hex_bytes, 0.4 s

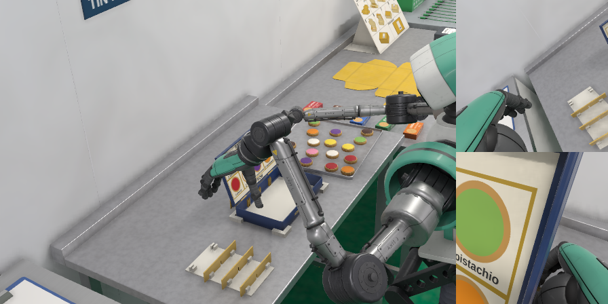R 5 1068 1732, -26 86 -43, -92 -8 39, 0, tips 16 38 125, 24 53 126, 6 53 126, -10 40 66, -21 39 59. L -38 754 1106, 0 100 0, 85 0 -53, 96, tips 15 12 123, 21 -106 124, 4 -106 125, -13 -107 122, -28 -104 102. Base. Camera 1089, -4 50 86, 100 7 0

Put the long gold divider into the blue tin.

84480B789800800800FFF80D8A57C87ED7A17CF7F77B07DB8028097C78108087C6800800800800800800000800800800800800800800800800800800800800800800800800800
